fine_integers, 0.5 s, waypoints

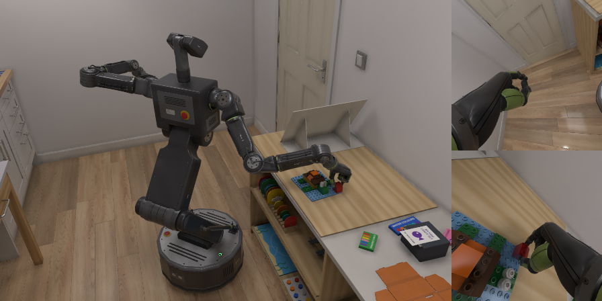R 89 -747 52, -2 -3 -100, 75 -66 0, 15, tips 14 26 124, 16 66 125, 6 45 62, -10 43 56, -22 41 51. L 276 424 231, 2 0 -100, -92 39 -2, 0, tips 33 -78 94, 29 -110 121, 5 -41 64, -9 -38 59, -22 -37 54. Base. Camera -1362 -1016 1118, 73 43 -52, 48 -87 -5
8882,-74668,5234,28516,12826,-455,1450,1449,2584,12389,1581,6561,12500,629,4508,6242,-972,4280,5583,-2163,4130,5121,27562,42435,23104,-17211,26102,-133,0,3279,-7794,9448,2886,-10983,12126,515,-4061,6350,-943,-3754,5904,-2156,-3733,5413,0,0,0

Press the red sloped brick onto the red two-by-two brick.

8702,-74771,9482,28611,12815,-471,3981,1494,498,12405,1512,8843,12519,629,4408,6842,-972,3980,5883,-2163,4030,5521,27584,42171,23227,-17218,26108,-115,0,3254,-7905,9456,2875,-10925,12121,512,-4063,6341,-946,-3762,5897,-2191,-3811,5488,33,32,2
